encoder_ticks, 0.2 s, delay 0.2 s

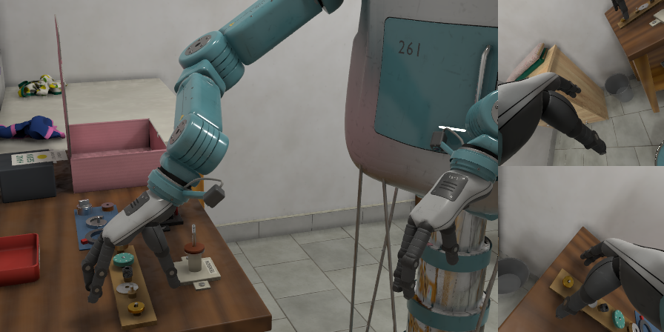R joints 55 29 -76 83 19 -70 87, 557 -178 852, 3 6 -100, 92 -40 0, 96, tips 16 -10 124, 23 105 125, 6 98 126. L joints -4 25 -47 140 -19 -92 49, 280 119 899, 0 0 -100, -100 0 0, 96, tips 15 12 123, 21 -106 124, 4 -106 125. Torso joints 382. Camera 952 517 1306, -62 -71 -33, -75 66 0
2671,2377,1185,2987,2269,1247,3042,96,16,-10,124,23,105,125,6,98,126,2001,2337,1511,3646,1837,998,2604,96,15,12,123,21,-106,124,4,-106,125,382

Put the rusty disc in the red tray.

2673,2378,1186,2991,2270,1244,3041,94,15,-2,125,24,101,125,6,101,125,2001,2337,1511,3646,1837,998,2604,96,15,12,123,21,-106,124,4,-106,125,382
